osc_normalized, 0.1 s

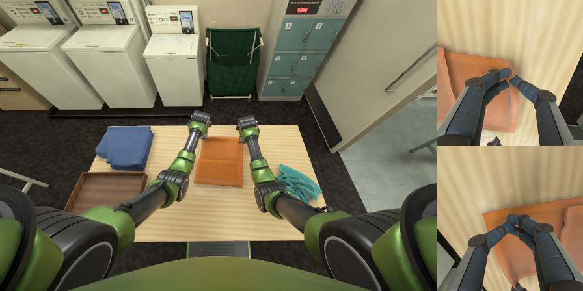R 659 -144 850, -7 1 -100, -99 12 7, 0, tips 0 -1 144, 12 4 146, -12 4 146. L 690 84 850, -7 0 -100, 100 -5 -7, 0, tips 0 7 145, 12 -7 147, -12 -7 147. Base. Head 0 57. Camera 120 0 1656, 53 0 -85, 0 -100 0

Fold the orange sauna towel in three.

[0.000, 0.000, 0.000, 0.000, 0.000, 0.000, 1.00, 0.000, -0.019, 0.005, 0.000, 0.009, 0.002, 0.000, 0.010, 0.003, 0.000, 0.000, 0.000, 0.000, 0.000, 0.000, 1.00, 0.000, 0.000, 0.000, 0.000, 0.000, 0.000, 0.000, 0.000, 0.000, 0.000, 0.000, 0.000, 0.000, 0.000]
